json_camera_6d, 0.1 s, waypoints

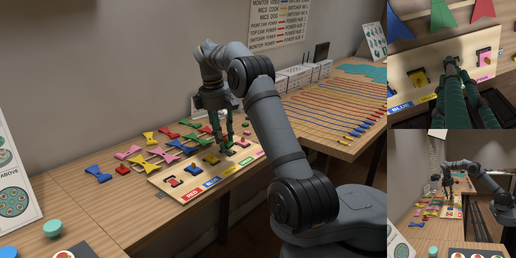R 101 43 1018, 19 87 45, 25 -48 84, 35. Base. Camera 1383, 0 -91 -43
{"arm": {"position": [0.101, 0.043, 1.018], "rotation": [-0.949, 0.048, 0.310, 0.249, -0.484, 0.839], "gripper": 0.035}, "base": [0.000, 0.000, 0.000]}

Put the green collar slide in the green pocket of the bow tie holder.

{"arm": {"position": [0.107, 0.055, 1.028], "rotation": [-0.951, 0.049, 0.306, 0.245, -0.486, 0.839], "gripper": 0.031}, "base": [0.000, -0.001, 0.000]}
